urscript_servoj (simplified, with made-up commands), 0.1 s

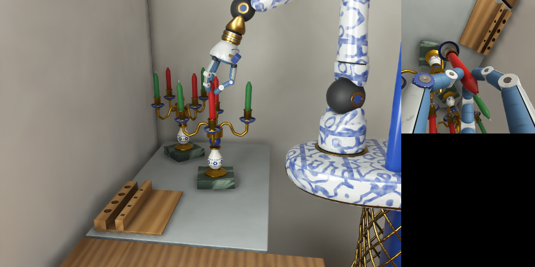R joints -32 -8 -24 117 0 48 9, 464 57 1177, 37 11 -92, 93 -5 37, 16, tips 0 -16 146, 13 7 146, -15 8 146. Torso joints 585. Base. Camera 258 1178 1395, 21 -93 -30, -98 -21 -3
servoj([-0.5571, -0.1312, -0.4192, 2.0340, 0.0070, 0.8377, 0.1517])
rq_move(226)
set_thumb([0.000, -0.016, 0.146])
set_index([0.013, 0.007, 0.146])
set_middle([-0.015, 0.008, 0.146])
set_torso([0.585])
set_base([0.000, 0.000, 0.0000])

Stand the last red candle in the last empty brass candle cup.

servoj([-0.5553, -0.1289, -0.4213, 2.0485, 0.0102, 0.8207, 0.1463])
rq_move(253)
set_thumb([0.000, -0.002, 0.139])
set_index([-0.005, -0.001, 0.136])
set_middle([0.003, -0.001, 0.135])
set_base([0.000, 0.000, 0.0002])
